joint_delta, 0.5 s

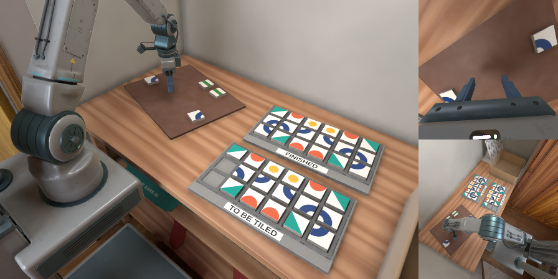R joints -20 34 -4 103 3 43 55, 546 145 896, -1 -1 -100, 65 76 -1, 60. Torso joints 507. Base. Camera -75 -561 1456, 57 47 -67, 64 -77 0

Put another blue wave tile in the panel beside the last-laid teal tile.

R422590538327469584483500 B500500500
